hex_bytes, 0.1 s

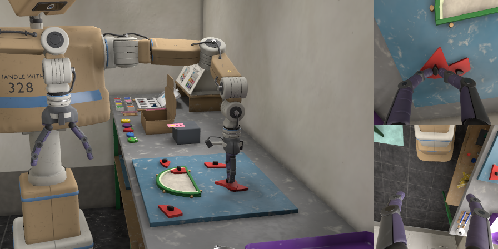R -327 444 1160, 0 100 0, 93 0 37, 126, tips 0 -74 146, 0 74 147. L 154 609 1421, 1 100 0, -7 0 100, 9, tips 0 12 145, 0 -13 146. Base. Camera 693, 0 29 96, 100 -1 0

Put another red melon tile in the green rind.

8008008008008008000008008008008008008008C681780080180DA32FFF800800800800800800800800800
